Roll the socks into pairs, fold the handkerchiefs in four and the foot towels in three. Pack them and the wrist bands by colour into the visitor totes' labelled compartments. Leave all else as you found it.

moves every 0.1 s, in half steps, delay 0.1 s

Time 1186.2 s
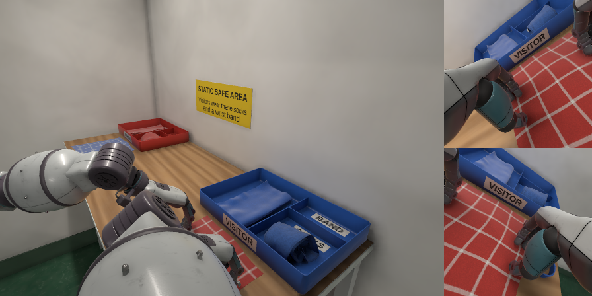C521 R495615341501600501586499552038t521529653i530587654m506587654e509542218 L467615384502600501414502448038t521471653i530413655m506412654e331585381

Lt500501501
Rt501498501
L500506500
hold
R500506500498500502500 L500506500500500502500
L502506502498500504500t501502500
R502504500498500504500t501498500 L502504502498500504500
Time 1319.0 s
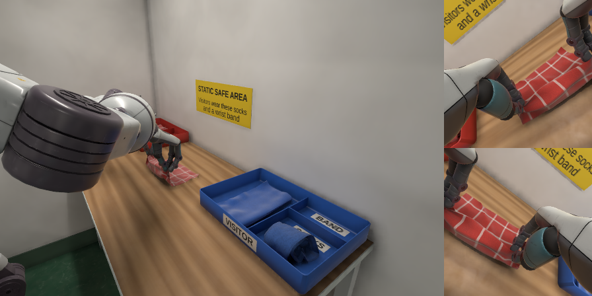C521 R451601459500600500575501566000t522549653i532564654m507562655e448529328 L422601498500600500415500447000t520449653i529438655m505438655e288577490

R520508519 L516510516500498500500
R518512518 L514512516
R518512518500498500500 L514510516500496500500
R518510518 L514510516
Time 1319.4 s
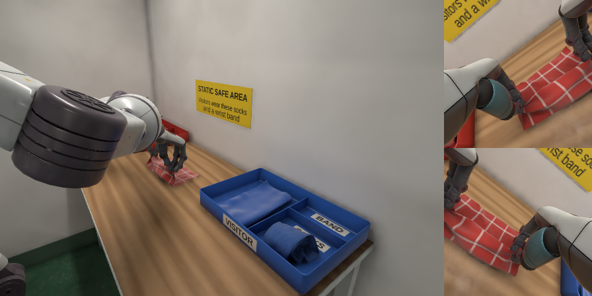C521 R455603463499600499574501567000t522549653i532564654m507562655e448529331 L425603501499600500416499446000t520449653i529438655m505438655e291576491

R518512516502498500500 L514514514
R518514514502498498500e503498512 L514514514500498498500
R516516514 L515516512
R514518514500498500500 L513516512
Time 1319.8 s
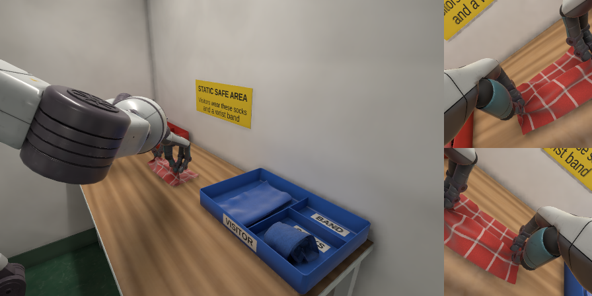C521 R459606466500600500573500569000t522549653i532564654m507562655e448529334 L428606504500600500417500445000t520449653i529438655m505438655e293576490

R512518514 L509518511
R511518511 L507518509
R509518509 L505518507
R505516505 L503514504
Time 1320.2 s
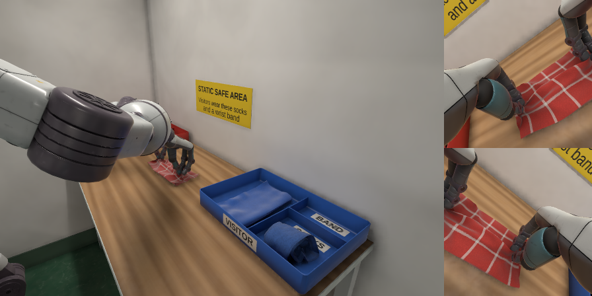C521 R461610469499600499572501569000t522549653i532564654m507562655e448531337 L430610506500600500417500445000t520449653i529438655m505438655e294576490

R502510504 L504508502
hold
R500502500 L500502500
hold
hold
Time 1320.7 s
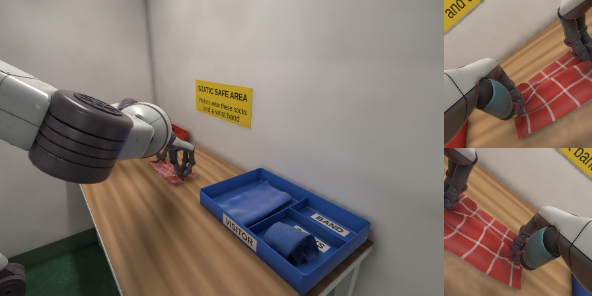C521 R461611469500600500572501569000t522549653i532564654m507562655e447532337 L431611506500600500417500445000t520449653i529438655m505438655e294576489

hold
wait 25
R502500502502500496500 L502500500502500498500
R502498502505500495500 L502498502505500495500
R502500502509500491500 L502498502507498491500
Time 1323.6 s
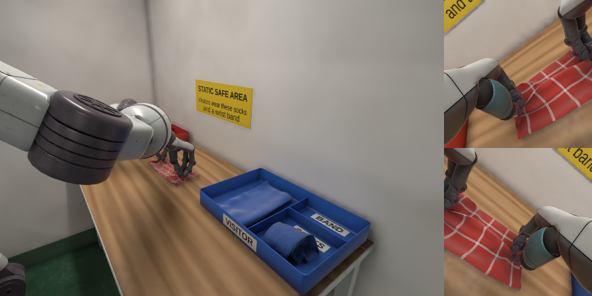C521 R461611470501600501572498569000t522549653i532564654m507562655e447532337 L431611507502600501417502445000t520449653i529438655m505438655e294577489

R504498502511500489500 L503498504508498487500
R504498502512500487500 L504498502510500487500
R506496503512500487500 L505496505510500487500
R504500502509500491500 L504500502507500489500
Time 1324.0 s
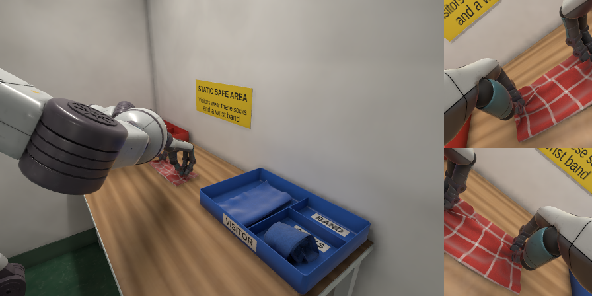C521 R463610471510599509572487568000t522549653i532564654m507562655e445535334 L432610508511599507418513445000t520449653i529438655m505437655e290578487

R504502502507500495500 L502502502505500493500
R502500502
R500500500500500498500
hold
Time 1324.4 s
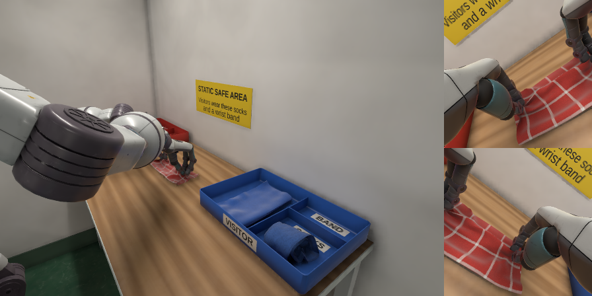C521 R463610471513599512571483568000t522549653i532564654m507562655e444536333 L432610508514599510418517445000t520449653i529438655m505437655e289579487

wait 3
R500502500
hold
R498502500
hold
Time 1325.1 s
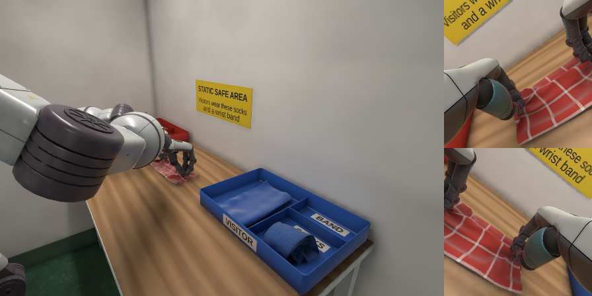C521 R463611471513598512571483568000t522549653i532564654m507562655e444537333 L432611508514599510418517445000t520449653i529438655m505437655e289579487

hold
hold
R504500500500500502500t503529487m500490494 L502500502500500502500t505469486i500519491m502510494
R506500503498500504500t502514494i498497497m499502498 L505500505498500504500t504485494i501505497m501498498
R507500505t500487500i499519501m499522501e507488511 L507500505t502513500i501482500m501480500
